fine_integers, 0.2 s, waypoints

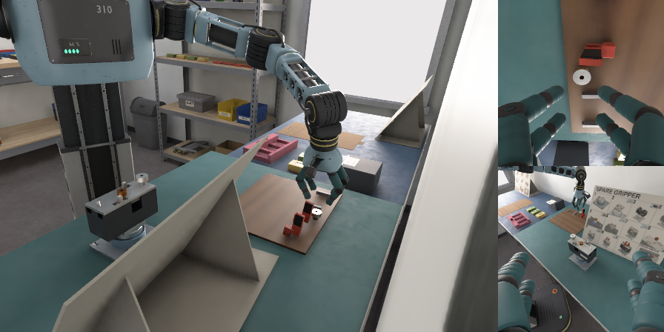R 325 -301 352, 30 83 -48, 93 -37 -6, 112, tips 19 -66 131, 19 66 131, -19 66 131, -19 -66 131. L 564 384 73, -6 19 -98, -90 -44 -2, 37, tips 19 26 131, 19 -27 131, -19 -26 131, -19 26 131. Base. Camera 1032 -160 460, -74 52 -42, 56 83 4
32535,-30136,35165,-19033,-12425,-10794,11170,1858,-6585,13116,1857,6570,13121,-1857,6569,13122,-1857,-6569,13122,56411,38436,7288,-25500,15923,2337,3695,1893,2631,13126,1857,-2684,13085,-1857,-2616,13101,-1857,2623,13103,0,0,0

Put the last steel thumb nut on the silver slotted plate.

32512,-30140,35169,-19024,-12411,-10795,11170,1858,-6583,13117,1857,6567,13123,-1857,6567,13123,-1857,-6567,13123,56312,38527,5635,-25829,15695,2517,3715,1892,2622,13083,1857,-2701,13083,-1857,-2611,13087,-1857,2618,13090,2,-4,0
